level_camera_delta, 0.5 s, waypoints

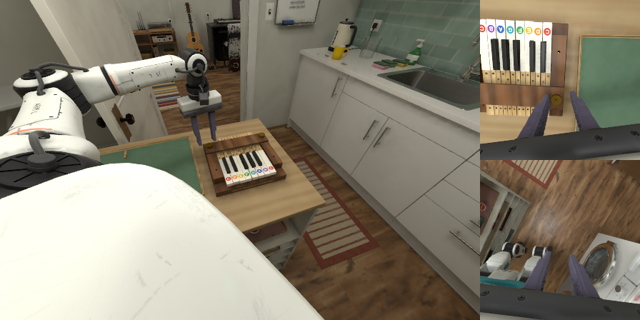R 372 271 -138, 0 100 0, 66 0 -75, 40. L -124 402 525, 0 100 1, -87 1 -49, 45. Base. Head 48 44. Camera 1346, 0 70 72, 100 0 0

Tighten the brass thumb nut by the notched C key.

R500500500 L489452398499500500500 B500500500
